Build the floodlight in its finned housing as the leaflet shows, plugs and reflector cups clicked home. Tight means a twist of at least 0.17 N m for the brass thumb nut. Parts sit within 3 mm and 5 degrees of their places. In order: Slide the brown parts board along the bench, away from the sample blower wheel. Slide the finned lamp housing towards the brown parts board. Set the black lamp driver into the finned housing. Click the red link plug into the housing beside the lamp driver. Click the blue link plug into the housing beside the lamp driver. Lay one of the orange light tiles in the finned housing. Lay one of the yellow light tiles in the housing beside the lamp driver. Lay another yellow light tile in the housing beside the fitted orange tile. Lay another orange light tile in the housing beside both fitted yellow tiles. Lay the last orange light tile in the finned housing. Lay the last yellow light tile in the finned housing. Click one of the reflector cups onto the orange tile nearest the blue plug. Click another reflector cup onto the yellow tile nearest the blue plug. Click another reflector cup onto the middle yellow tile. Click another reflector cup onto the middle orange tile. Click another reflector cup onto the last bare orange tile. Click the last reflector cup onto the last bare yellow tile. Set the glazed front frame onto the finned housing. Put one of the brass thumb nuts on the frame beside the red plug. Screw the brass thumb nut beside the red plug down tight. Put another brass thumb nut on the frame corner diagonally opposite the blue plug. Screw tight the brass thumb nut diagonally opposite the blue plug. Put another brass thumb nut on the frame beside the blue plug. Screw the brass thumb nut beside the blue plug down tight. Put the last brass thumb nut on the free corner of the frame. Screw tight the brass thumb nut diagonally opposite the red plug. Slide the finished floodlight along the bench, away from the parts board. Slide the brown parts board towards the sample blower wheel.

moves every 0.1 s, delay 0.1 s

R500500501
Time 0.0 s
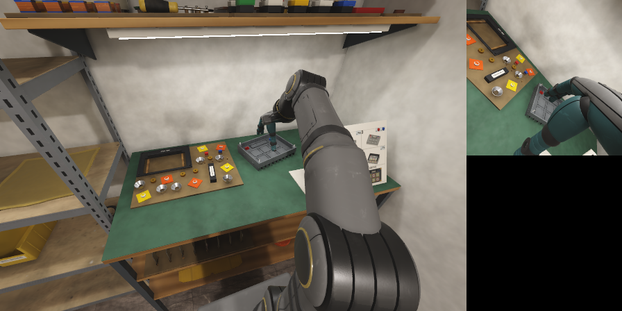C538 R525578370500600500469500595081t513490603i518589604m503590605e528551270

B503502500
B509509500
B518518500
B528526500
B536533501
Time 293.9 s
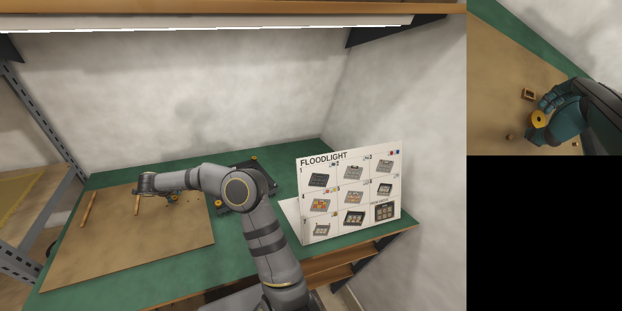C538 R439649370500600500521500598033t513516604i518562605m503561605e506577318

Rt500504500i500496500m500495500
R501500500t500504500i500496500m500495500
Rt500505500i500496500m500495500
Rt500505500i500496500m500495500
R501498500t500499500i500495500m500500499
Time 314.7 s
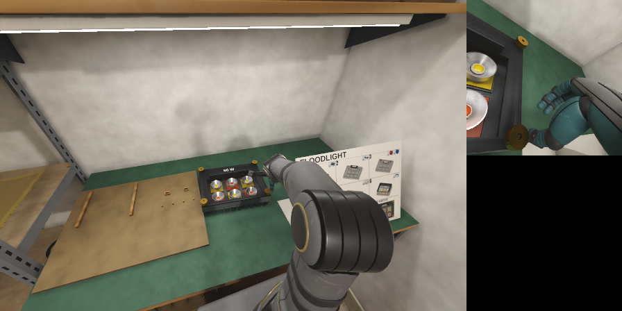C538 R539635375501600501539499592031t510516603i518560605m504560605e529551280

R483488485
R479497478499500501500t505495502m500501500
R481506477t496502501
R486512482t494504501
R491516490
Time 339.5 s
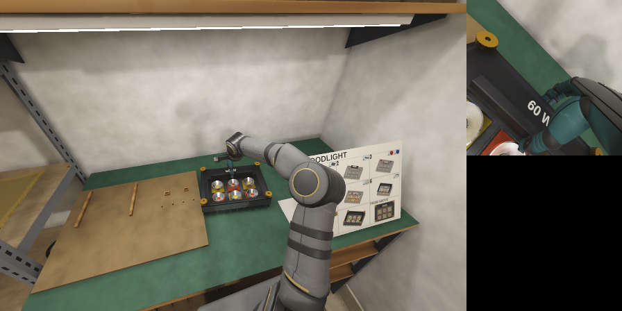C538 R497639399502599487485513598062t513502605i517577606m504577606e542571315

Rt500505500m500495500
Rt500501500i500502500m500500499
Rt500515500i500493500m500496499
Rt501530496i500482499m500490498
Rt503540491i500475497m500486498
Ri500476498
Rt503539490i499475497m500484498
R501501503
R503501506
R507501510
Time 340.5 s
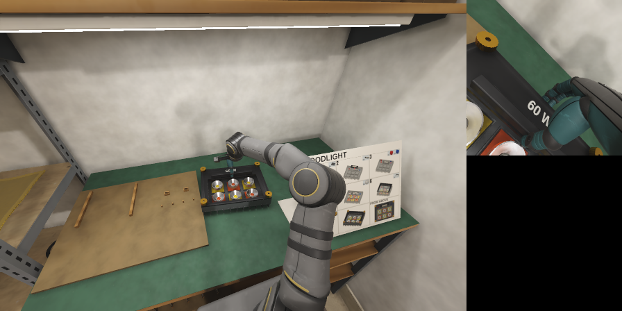C538 R497639399502599487485513598056t513506605i517574606m503575605e542571315

R512500516
R517500523t502541490i500477497m500487498
R523500531
R527500537
R530500541
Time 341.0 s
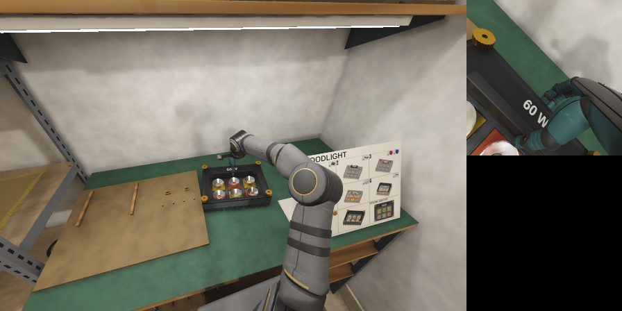C538 R500639404502599487484513598056t521501604i519570606m504570605e544573318

R531500540t495544490
R530500537
R528500532
R525500528
R520500521
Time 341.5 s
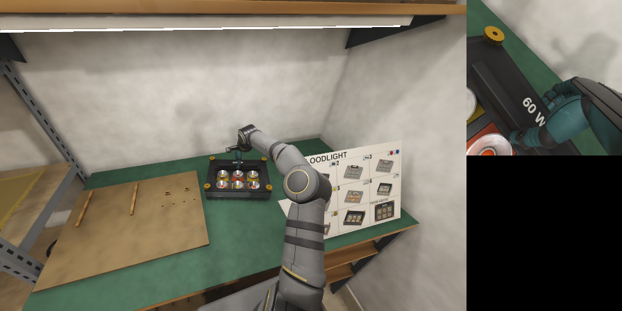C538 R508639415502599488485513598055t528501604i518570606m503568605e543581324

R516500516
Rt489544491
hold
hold
hold
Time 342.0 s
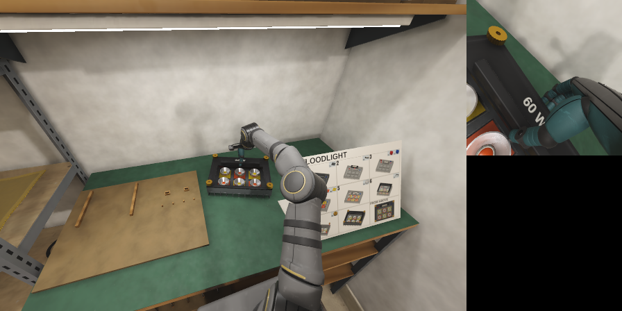C538 R510639419502599488485512598055t529502603i518570606m503568605e543584326

hold
hold
hold
R505500503
hold
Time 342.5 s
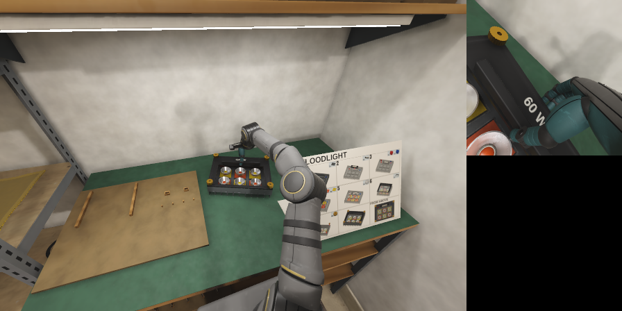C538 R511639419502599488485512598054t528503604i517571606m503569605e542584326

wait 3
Rt490541491i500477496
R502500501t496521499i500488499m501495499
R499500499500499500500t500499500i500499500m500499500
R497500497i500501500m500501500
Rt500498500i500501500m500501500
